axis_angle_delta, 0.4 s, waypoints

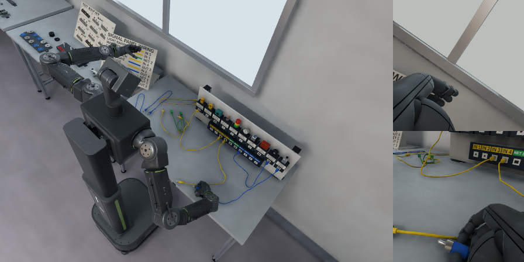R 262 -366 0, -16 57 -81, 94 34 5, 2, tips 14 28 90, 16 49 91, 5 37 55, -8 34 50, -18 34 45. L 507 402 386, 55 -79 -26, -82 -57 0, 81, tips 13 10 103, 18 -89 104, 3 -90 105, -11 -90 102, -24 -88 86. Base. Camera -327 -655 1390, 52 32 -79, 66 -74 13

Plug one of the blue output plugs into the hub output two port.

right position: 0.5 -0.2 1.8; gripper: 0.0; thumb: 0.1 1.0 -0.4; index: 0.1 -1.0 -0.5; middle: 0.0 0.1 -0.2; ring: 0.0 0.1 -0.2; little: 0.0 0.1 -0.2
left position: 0.0 0.0 0.0; rotation: 0.16 -0.99 0.05 0.1; thumb: 0.0 0.0 0.0
base: 0.0 0.0 0.0
